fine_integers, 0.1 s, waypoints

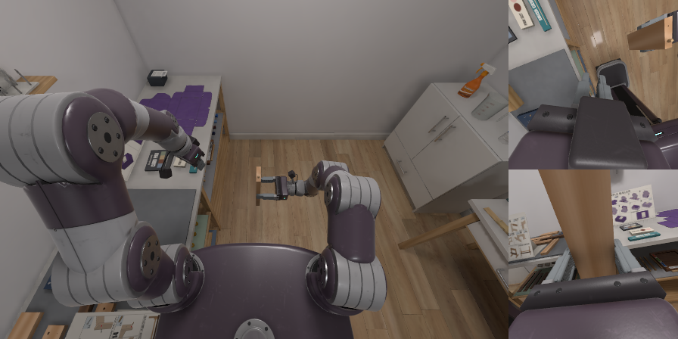R 434 -21 178, 0 100 1, 100 0 -1, 70. L 410 191 386, 21 -12 -97, -49 -87 0, 17. Base. Head 1 55. Camera 22 -9 925, 56 1 -83, 1 -100 -1
43408,-2063,17816,-12045,-11950,-12016,6974,41014,19095,38562,29609,-7812,3620,1722,0,0,0,114,9666

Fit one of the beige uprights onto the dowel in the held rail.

43137,-1632,17973,-12083,-12023,-12006,5955,40699,19530,38578,29600,-7812,3653,1722,-1180,1909,-1,118,9666
